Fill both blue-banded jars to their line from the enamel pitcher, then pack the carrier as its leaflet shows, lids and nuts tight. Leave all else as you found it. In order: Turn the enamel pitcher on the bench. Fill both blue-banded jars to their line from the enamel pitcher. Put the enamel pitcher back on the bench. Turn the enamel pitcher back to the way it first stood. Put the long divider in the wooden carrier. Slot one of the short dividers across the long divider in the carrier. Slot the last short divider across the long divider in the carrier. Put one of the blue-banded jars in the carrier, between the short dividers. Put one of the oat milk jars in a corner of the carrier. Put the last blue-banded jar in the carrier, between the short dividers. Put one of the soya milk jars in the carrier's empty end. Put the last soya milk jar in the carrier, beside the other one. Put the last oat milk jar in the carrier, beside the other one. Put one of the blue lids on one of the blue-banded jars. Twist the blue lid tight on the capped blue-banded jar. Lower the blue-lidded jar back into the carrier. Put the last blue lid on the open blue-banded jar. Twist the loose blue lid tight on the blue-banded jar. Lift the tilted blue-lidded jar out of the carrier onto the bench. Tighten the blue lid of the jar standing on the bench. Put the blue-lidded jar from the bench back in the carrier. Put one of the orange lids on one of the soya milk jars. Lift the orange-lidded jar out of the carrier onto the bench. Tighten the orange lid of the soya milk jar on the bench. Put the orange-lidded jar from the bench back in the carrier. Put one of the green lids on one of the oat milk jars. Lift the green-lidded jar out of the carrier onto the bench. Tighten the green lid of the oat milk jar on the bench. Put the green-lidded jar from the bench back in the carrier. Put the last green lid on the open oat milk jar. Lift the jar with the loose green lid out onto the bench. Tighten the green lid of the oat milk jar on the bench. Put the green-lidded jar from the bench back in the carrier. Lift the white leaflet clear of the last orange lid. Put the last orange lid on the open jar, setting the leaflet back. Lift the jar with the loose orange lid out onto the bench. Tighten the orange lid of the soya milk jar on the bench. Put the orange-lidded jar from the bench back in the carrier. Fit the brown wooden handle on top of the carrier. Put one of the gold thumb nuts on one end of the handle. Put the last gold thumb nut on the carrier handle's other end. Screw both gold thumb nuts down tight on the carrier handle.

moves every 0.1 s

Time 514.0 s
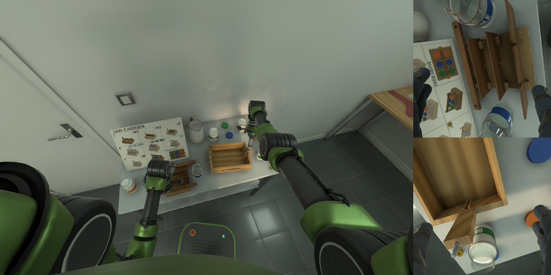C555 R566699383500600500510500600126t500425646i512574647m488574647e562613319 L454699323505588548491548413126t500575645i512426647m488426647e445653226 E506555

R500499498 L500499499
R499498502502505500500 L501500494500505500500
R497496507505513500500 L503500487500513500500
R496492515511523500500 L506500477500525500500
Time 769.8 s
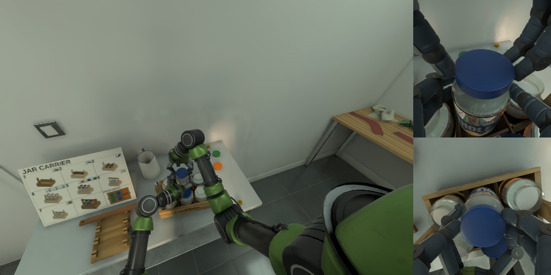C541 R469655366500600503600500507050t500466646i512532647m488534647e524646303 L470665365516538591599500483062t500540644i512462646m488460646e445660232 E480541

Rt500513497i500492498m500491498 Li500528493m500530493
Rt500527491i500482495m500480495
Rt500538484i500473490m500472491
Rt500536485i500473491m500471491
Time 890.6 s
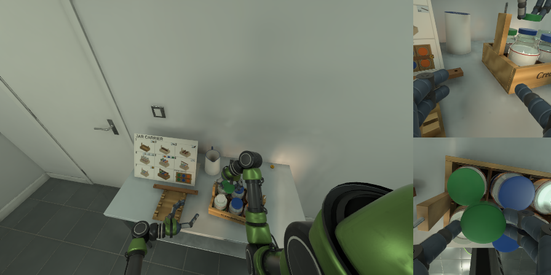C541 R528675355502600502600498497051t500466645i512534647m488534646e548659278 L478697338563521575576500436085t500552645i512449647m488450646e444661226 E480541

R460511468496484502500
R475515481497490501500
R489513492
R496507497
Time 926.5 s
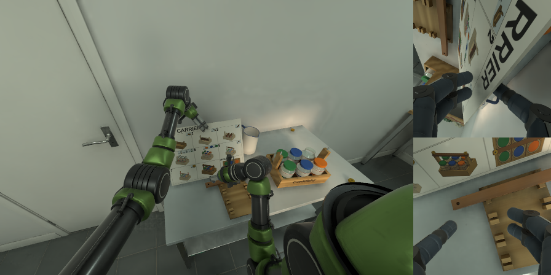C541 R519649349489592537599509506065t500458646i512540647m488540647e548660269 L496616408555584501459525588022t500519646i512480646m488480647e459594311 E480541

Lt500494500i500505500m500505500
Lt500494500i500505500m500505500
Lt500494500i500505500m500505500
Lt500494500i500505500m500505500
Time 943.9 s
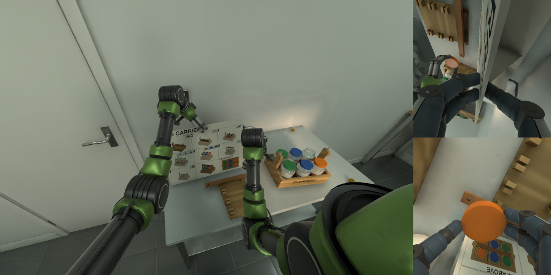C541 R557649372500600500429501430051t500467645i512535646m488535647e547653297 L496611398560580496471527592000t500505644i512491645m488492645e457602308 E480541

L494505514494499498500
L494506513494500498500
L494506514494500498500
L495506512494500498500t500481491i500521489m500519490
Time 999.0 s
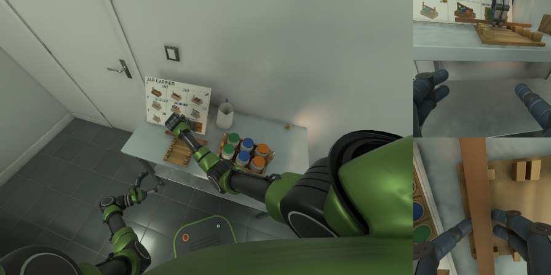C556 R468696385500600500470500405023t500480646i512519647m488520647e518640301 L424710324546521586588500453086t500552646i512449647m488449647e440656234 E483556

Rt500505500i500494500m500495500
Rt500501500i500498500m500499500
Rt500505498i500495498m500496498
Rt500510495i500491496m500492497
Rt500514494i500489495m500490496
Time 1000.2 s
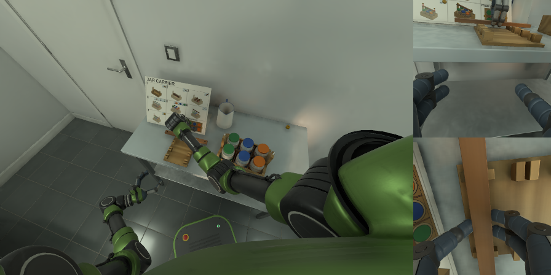C556 R468695385499600500470500405019t500482645i512518647m488518646e518640301 L425709324546520586588500453086t500552646i512449647m488449647e440656234 E483556

R517470509498500506500 L527464504510505499500
R531465515496500510500 L535452505513507498500
R546460519497498511500 L542442505516509497500
R555456519500497509500 L544438504517510497500
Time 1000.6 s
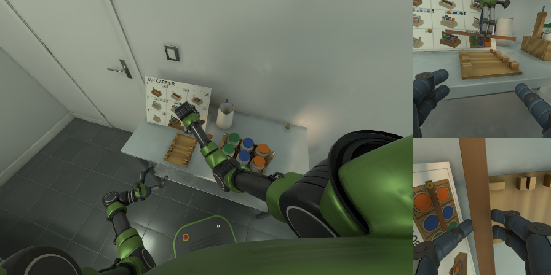C556 R478683391489599497471494404019t500482645i512518647m488518646e523641303 L437692326554506584584506446086t500552646i512449647m488449647e446656229 E483556

R559453514504496503500 L545436503517510496500
R559452508508497498500 L545436501517511495500
R559452500510500493500 L544435499516512494500
R561454495510503492500 L544435497516513494500
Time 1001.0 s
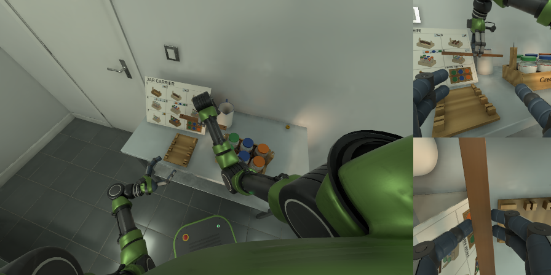C556 R498667394491599506473503404019t500482645i512518647m488518646e531645301 L452670326564488576577513437086t500552646i512449647m488449647e449656224 E483556

R563460487508506493500 L543434495515513495500
R565466479505509495500 L544435494515514495500
R565473470501510497500 L546436493513515496500
R563477463498511499500 L548438493510516497500
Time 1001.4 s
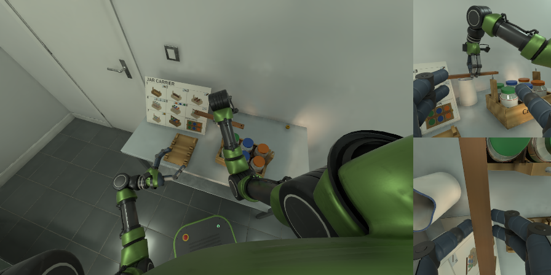C556 R520655387497599512465510407019t500482645i512518647m488518646e538648296 L468648324574474562567520428086t500552646i512449647m488449647e448656222 E483556

R560480456495510500500 L553445495503519500500
R556481451494509500500 L557454498494520504500
R552484446493507500500 L556473505483518509500
R549488443493505499500 L551490510474514514500
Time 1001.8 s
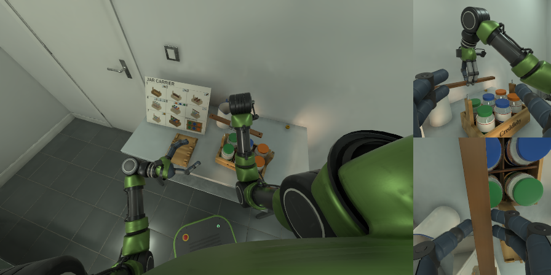C556 R540649370497600506456504410019t500482645i512518647m488518646e545652289 L487634324587483546549515414086t500552646i512449647m488449647e445656228 E483556

R545496441493502499500 L539503512473510515500
R540503443494499498500 L527507510477506513500
R529512457495498499500 L514507506486503508500
R517516473
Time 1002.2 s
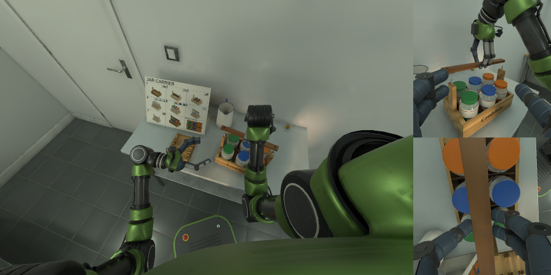C556 R552650353498600500456500410019t500482645i512518647m488518646e549655276 L496637327591507541541499409086t500552646i512449647m488449647e444656237 E483556

R507514488
hold
hold
hold
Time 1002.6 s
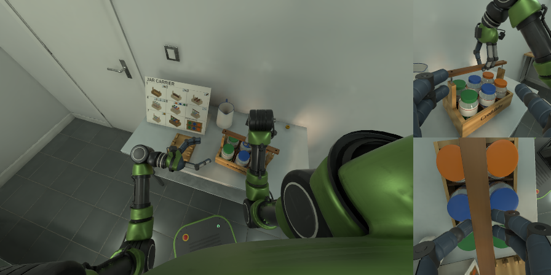C556 R553653351499600499456499410019t500482645i512518647m488518646e550655272 L496637328591507541541499409086t500552646i512449647m488449647e444656238 E483556

hold
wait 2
R499499499 L499499498
R498499499 L498499498
hold
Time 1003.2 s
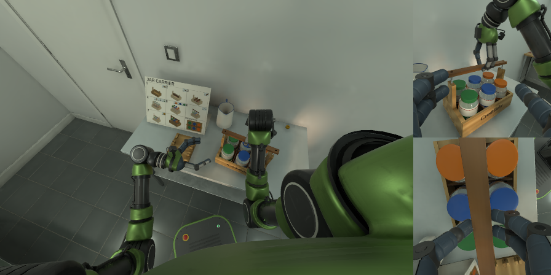C556 R553653351499600499456499410019t500482645i512518647m488518646e550655272 L496637328591507541541499409086t500552646i512449647m488449647e444656238 E483556

hold
hold
R500502498
R500506498499500499500 L500500499
R500509498
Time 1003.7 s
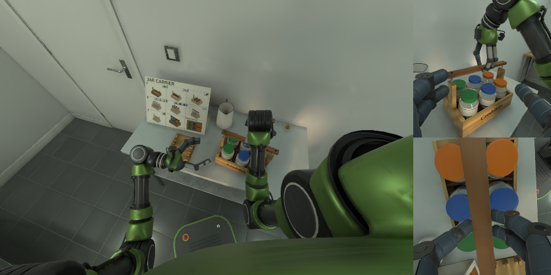C556 R553655351499600499456498410019t500482645i512518647m488518646e550655271 L496637327591507541541499409086t500552646i512449647m488449647e444656238 E483556

R500509499
R500506499
hold
hold
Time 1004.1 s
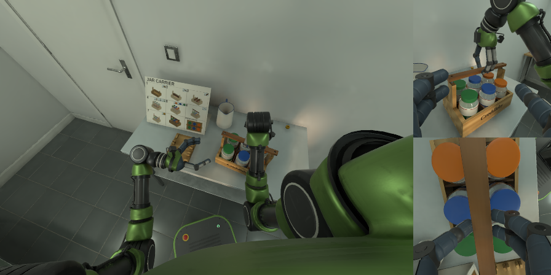C556 R553657351499600498456498410019t500482645i512518647m488518646e550656270 L496637328591507541541499409086t500552646i512449647m488449647e444656238 E483556

hold
R500503499
R500507499
R500510499
R500509499t500509497i500492497m500492497
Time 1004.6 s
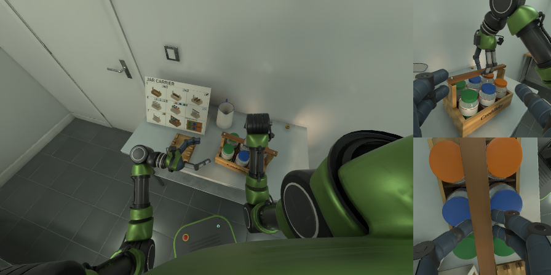C556 R553659351499600498456498410019t500482645i512518647m488518646e550656268 L496637328591507541541499409086t500552646i512449647m488449647e444656238 E483556

R500506498t500503499i500497499m500497499
R500503498t500499500i500501500m500501500
Rt500498500i500502500m500502500
Rt500497500i500503500m500504500
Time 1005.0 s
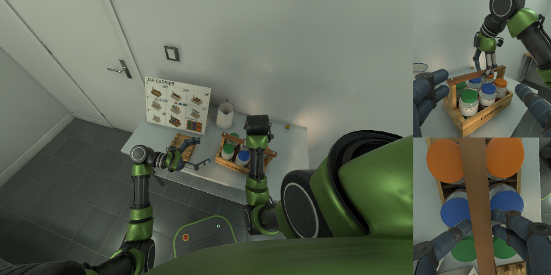C556 R553661351499600498456498410023t500479645i512519647m488520646e550656267 L496637328591507541541499409086t500552646i512449647m488449647e444656238 E483556

Rt500496500i500504500m500505500
Rt500494500i500506500m500506500
hold
hold
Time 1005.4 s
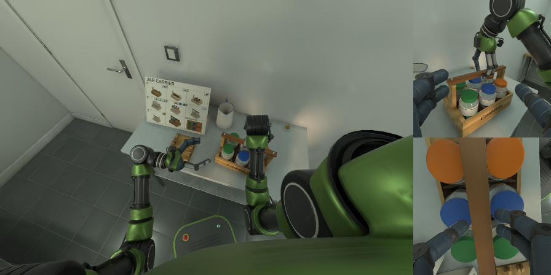C556 R553661351499600498456498410034t500474645i512525647m488525646e550656267 L496637328591507541541499409086t500552646i512449647m488449647e444656238 E483556

hold
R500498499
R500491499
R500483499
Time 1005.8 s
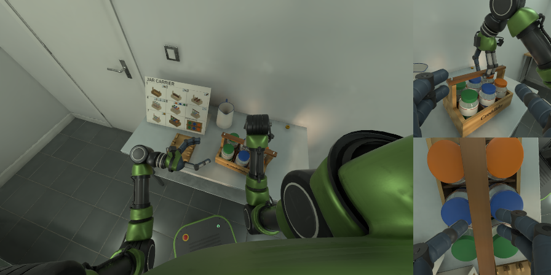C556 R553659351499600498456498410036t500473645i512526647m488526646e550656267 L496637328591507541541499409086t500552646i512449647m488449647e444656238 E483556

R499478499
R499478499
R500484499
R500492499
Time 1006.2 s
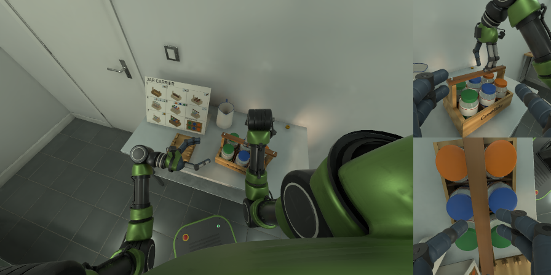C556 R553653351499600498456498410036t500473645i512526647m488526646e550655272 L496637328591507541541499409086t500552646i512449647m488449647e444656238 E483556

hold
hold
R511497496500507500500t500498500i500502500m500502500
R523494492500514500500
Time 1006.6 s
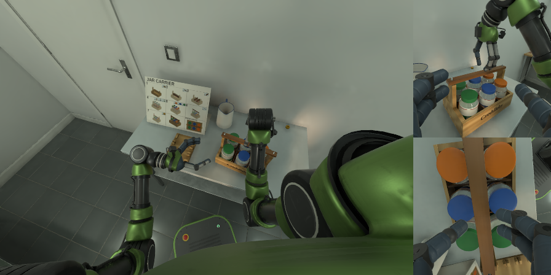C556 R555652351499600498453498412037t500472645i512526647m488527646e550655273 L496637328591507541541499409086t500552646i512449647m488449647e444656238 E483556

R542490487500525499500i500502500
R555487483501533498500
R564487480502540497500
R567490477503543496500
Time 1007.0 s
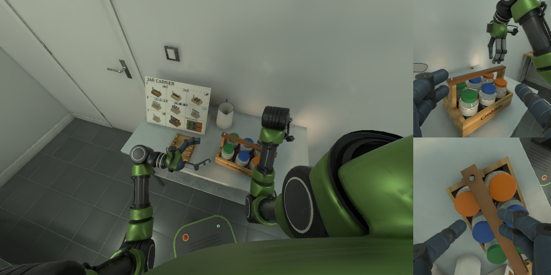C556 R573648345500600500423500436040t500471645i512528647m488528646e552655275 L496637328591507541541499409086t500552646i512449647m488449647e444656238 E483556

R567497472504544495500
R564506466504544495500
R556519459504544496500
R547532453503543498500
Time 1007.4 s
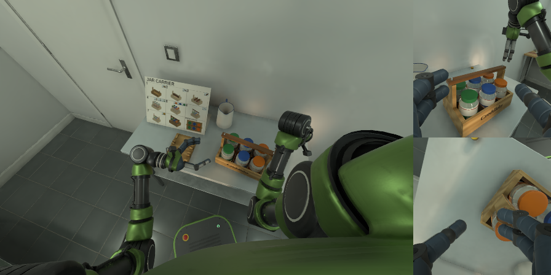C556 R594651334505600504402505483040t500471645i512528647m488528646e553655271 L496637327591507541541499409086t500552646i512449647m488449647e444656238 E483556

R534545449502542500500
R523553447502541502500
R514558446501540503500
R510559446500540504500
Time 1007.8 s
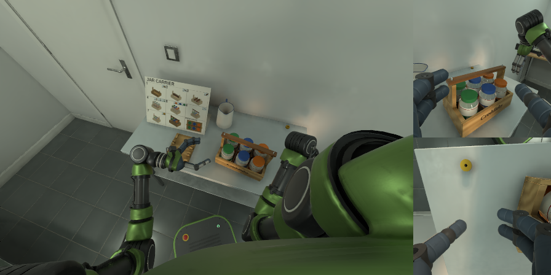C556 R602670317503600504405502531040t500471645i512528647m488528646e547656256 L496637328591507541541499409086t500552646i512449647m488449647e444656238 E483556

R507557448498540504500
R506554451497539503500
R505544459497532502500
R504532469498524501500
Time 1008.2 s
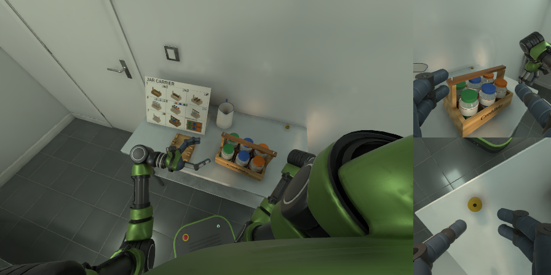C556 R605687301500600501427500568040t500471645i512528647m488528646e540655248 L496637328591507541541499409086t500552646i512449647m488449647e444656238 E483556

R502518482499514501500
hold
hold
hold
R500499499
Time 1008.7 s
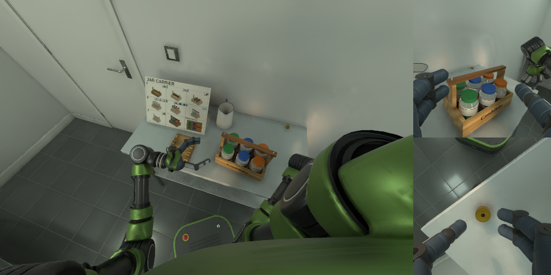C556 R605691298499600500433500574040t500471645i512528647m488528646e538654248 L496637328591507541541499409086t500552646i512449647m488449647e444656238 E483556

R500501499t500503500i500497500m500497500
R501509499500500499500m500498500
R501519500m500498500
R501525500t500502500i500497500m500498500
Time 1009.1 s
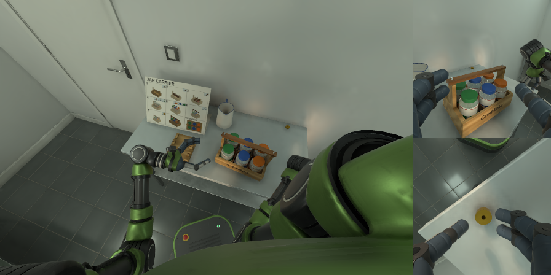C556 R605694298500600500433500574035t500474645i512525647m488526646e538654247 L496637328591507541541499409086t500552646i512449647m488449647e444656238 E483556

R501525500t500500501i500499500m500499500
R500517499
Ri500501500
R500502499
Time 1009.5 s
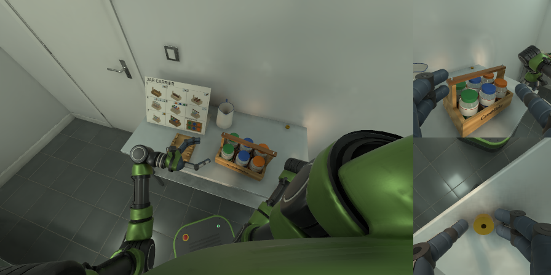C556 R605700298500600500433500574034t500474646i512524647m488525646e537654247 L496637328591507541541499409086t500552646i512449647m488449647e444656238 E483556

Rt500505499i500495500m500496500
Rt500506499i500489500m500489500
Rt500506500i500495500
Rt500505500i500494500m500495500
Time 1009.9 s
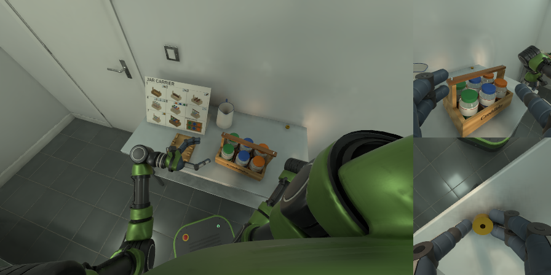C556 R605700298500600500433500574020t500479646i512518647m488516647e537654247 L496637328591507541541499409086t500552646i512449647m488449647e444656238 E483556

Rt500505500m500497500
Rt500501500i500499500m500499500
Rt500504498i500497498m500496498
Rt500507497i500494497m500493497
Rt500509496i500493497m500492497
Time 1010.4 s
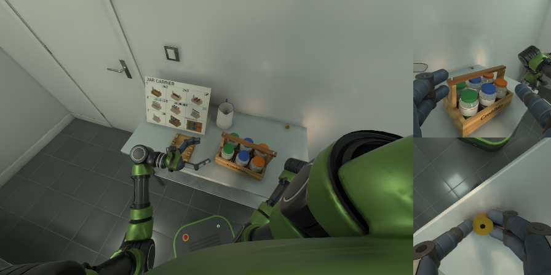C556 R605700298500600500433500574016t500482645i512515646m488515646e537654247 L496637328591507541541499409086t500552646i512449647m488449647e444656238 E483556

hold
hold
R500490499i500493498
R499480501500498500500
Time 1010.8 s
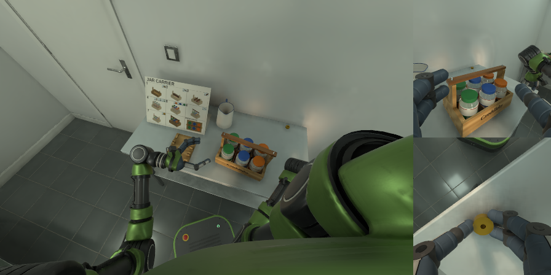C556 R605699298500600500433500574016t500482644i512515646m488515646e537654247 L496637328591507541541499409086t500552646i512449647m488449647e444656238 E483556

R497468508500491500500
R493461516500483500500
R490453526499474500500
R487448532498468501500
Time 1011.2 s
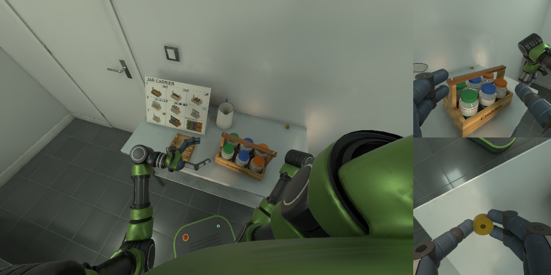C556 R603685305501600499419501559015t500482644i512515646m488515646e540654248 L496637328591507541541499409086t500552646i512449647m488449647e444656238 E483556

R485444536498464501500
R484443538498463500500
R483443538498462500500
R482444538498462499500
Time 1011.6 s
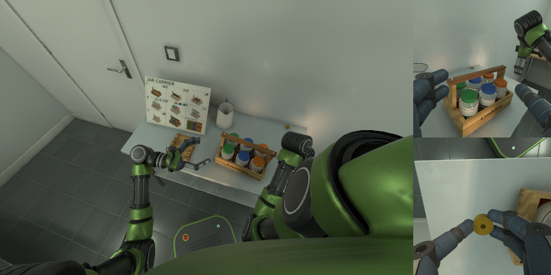C556 R598666318502600496402502518015t500482644i512515646m488515646e547656255 L496637328591507541541499409086t500552646i512449647m488449647e444656238 E483556

R478447538498461499500
R473452539500460500500
R466463539502461502500
R463475538503464503500
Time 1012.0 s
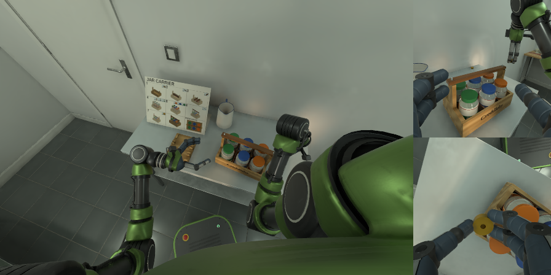C556 R588651332503600497404502472015t500482644i512515646m488515646e552656268 L496637328591507541541499409086t500552646i512449647m488449647e444656238 E483556

R470493527503474503500
R482506516502485503500
R492510505502494502500
hold
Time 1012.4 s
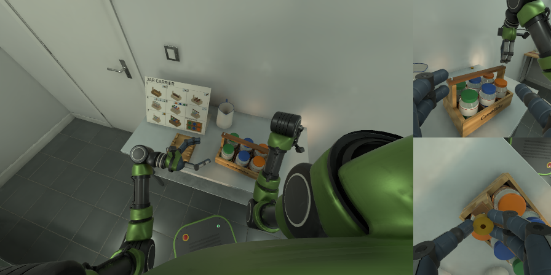C556 R582651338501600500411501455015t500482644i512515646m488515646e552656269 L496637328591507541541499409086t500552646i512449647m488449647e444656238 E483556

hold
hold
hold
R500502499
R501505498499500500500
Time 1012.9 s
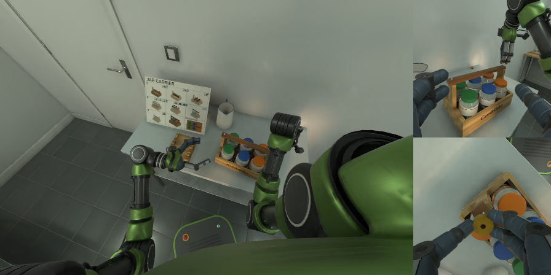C556 R582652338501600500411501454015t500482644i512515646m488515646e552656268 L496637328591507541541499409086t500552646i512449647m488449647e444656238 E483556

R501507498
R501507498
R500507499
R500506499
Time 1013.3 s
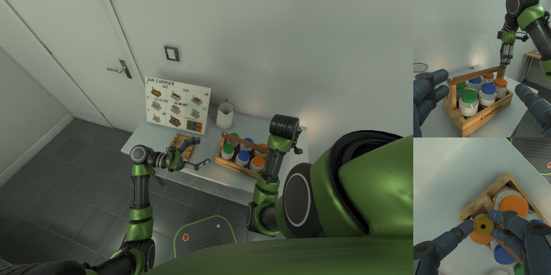C556 R582655338501600499411500454015t500483644i512515646m488515646e552656267 L496637328591507541541499409086t500552646i512449647m488449647e444656238 E483556

R500505499
hold
hold
R500500498t500505499i500495498m500494498
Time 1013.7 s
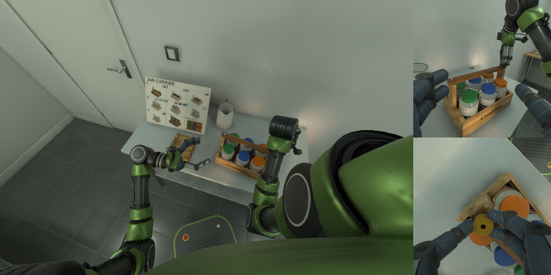C556 R582656338501600499411500454015t500483644i512515646m488515646e551656266 L496637328591507541541499409086t500552646i512449647m488449647e444656238 E483556

Rt500502500i500498500m500498500
Rt500499500i500501500m500501500
Rt500498499i500503500m500502500
Rt500497500i500504500m500504500
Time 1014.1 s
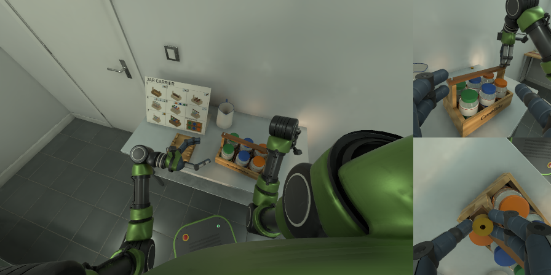C556 R582656337501600499411500454019t500480644i512517646m488517646e551656266 L496637328591507541541499409086t500552646i512449647m488449647e444656238 E483556

Rt500496500i500505500m500504500
Rt500494500i500507500m500508500
Rt500496500
Rt500497501
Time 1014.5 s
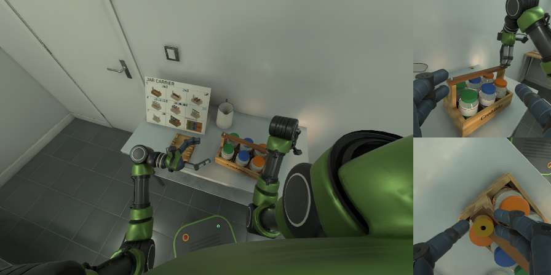C556 R582656337501600499411501454032t500475645i512524646m488524646e551656266 L496637328591507541541499409086t500552646i512449647m488449647e444656238 E483556

hold
R500499499
R500494499
R500488499
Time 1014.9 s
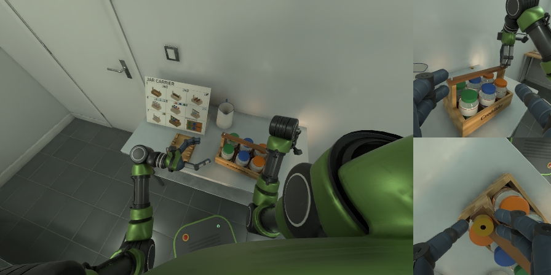C556 R582655337501600499411500454034t500474646i512525646m488525646e551656266 L496637328591507541541499409086t500552646i512449647m488449647e444656238 E483556

R500484499
R500484499
hold
hold
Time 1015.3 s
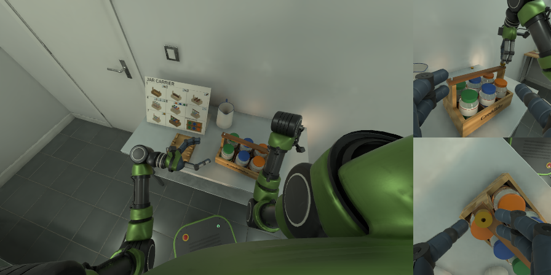C556 R582650337501600499411501454034t500474646i512525646m488525646e552656270 L496637328591507541541499409086t500552646i512449647m488449647e444656238 E483556

R499498499
hold
hold
R507494506500500501500t500497500i500503500m500503500
R515489515500500502500
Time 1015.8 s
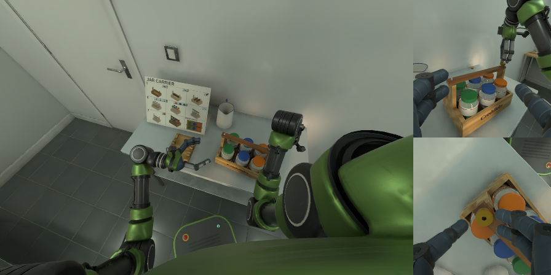C556 R583649339500600499411500454036t500473646i512526646m488526646e553655271 L496637328591507541541499409086t500552646i512449647m488449647e444656238 E483556

R529489530501501504500i500503500
R539494542501502506500
R547506551501504508500
R550515554502506509500
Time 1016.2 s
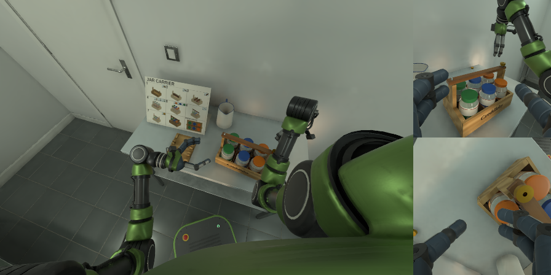C556 R596649353493600499410493457040t500471646i512528646m488528646e560652286 L496637328591507541541499409086t500552646i512449647m488449647e444656238 E483556

R551524554502507509500
R550528554502507509500
R548531553502507508500
R546533553502508507500
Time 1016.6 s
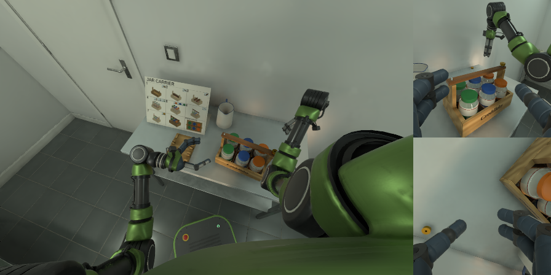C556 R612658372482598501408483464040t500471646i512528646m488528646e570646298 L496637327591507541541499409086t500552646i512449647m488449647e444656237 E483556

R545536553503508505500
R543538553503508502500
R540542552505508498500
R536544551505508493500
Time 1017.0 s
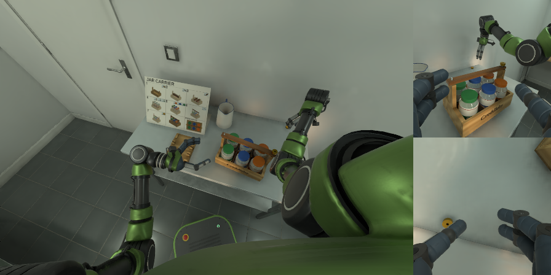C556 R627672390479598506406481473040t500471646i512528646m488528646e579637309 L495637327591508541541499409086t500552646i512449647m488449647e444656237 E483556

R532546549507507489500
R527545546507506487500
R520538537507504487500
R514528527505502489500
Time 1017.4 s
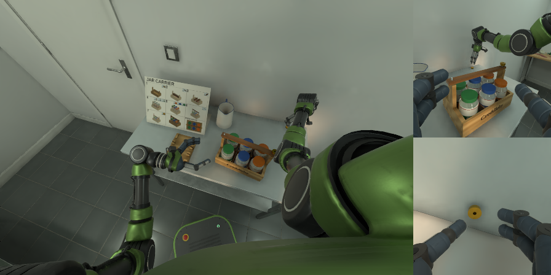C556 R637687406492599513403495478040t500471646i512528646m488528646e582630318 L495637327591507541541499409086t500552646i512449647m488449647e444656237 E483556

R507515515504501493500
R502506507
hold
hold
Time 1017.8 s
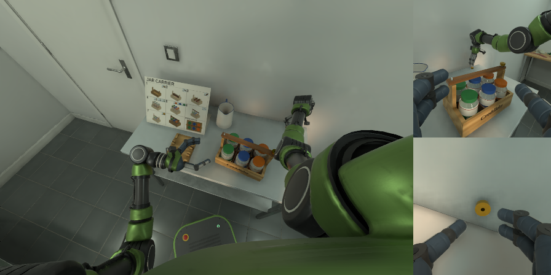C556 R638690409496599515402500479040t500471646i512528646m488528646e582628320 L495637327591507541541499409086t500552646i512449647m488449647e444656237 E483556

hold
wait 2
R500506498
R500513498500500499500t500503500i500497500m500497500
R500519498t500503499i500498500m500498500
